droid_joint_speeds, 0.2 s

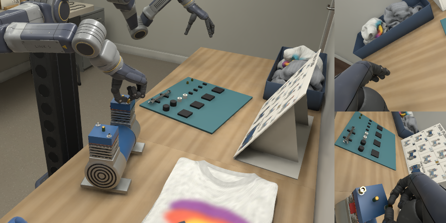R joints 82 87 -84 93 116 -72 -52, 436 -329 977, 0 1 -100, 51 86 0, 0, tips 18 35 106, 19 56 109, 7 45 69, -10 41 63, -22 40 57. L joints 92 48 -51 116 50 -99 5, 374 447 975, 0 0 -100, -97 -26 0, 96, tips 15 12 123, 21 -106 124, 4 -106 125, -13 -107 122, -28 -104 102. Torso joints 550. Base. Camera 857 -1070 1425, -33 81 -49, 91 40 5

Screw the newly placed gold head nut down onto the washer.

[0.00, 0.00, 0.00, 0.00, 0.00, 0.00, 0.00, 0.99, -0.005, -0.039, 0.009, -0.009, 0.042, 0.010, 0.000, 0.000, 0.000, 0.000, 0.000, 0.000, 0.000, 0.000, 0.000, 0.00, 0.00, 0.00, 0.00, 0.00, 0.00, 0.00, 0.00, 0.000, 0.000, 0.000, 0.000, 0.000, 0.000, 0.000, 0.000, 0.000, 0.000, 0.000, 0.000, 0.000, 0.000, 0.000, 0.000, 0.000, 0.000, 0.00]
